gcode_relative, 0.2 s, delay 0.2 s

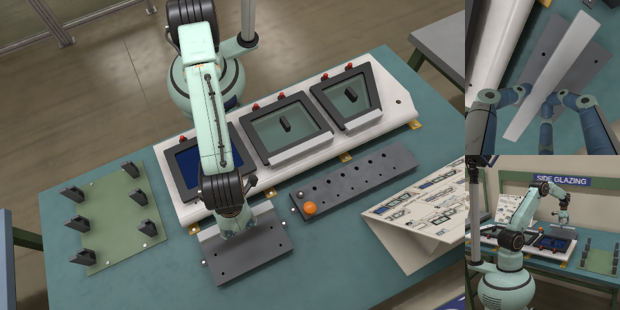R 552 -158 110, 1 0 -100, 100 -2 1, 18, tips 0 -25 146, 5 11 140, -6 11 140. Base. Camera 759 -175 866, -46 11 -88, 43 90 -11

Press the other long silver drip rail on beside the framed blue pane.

G91 G1 X-42.1 Y2.6 Z-2.4 A0.0 B0.0 C0.0 S3.0
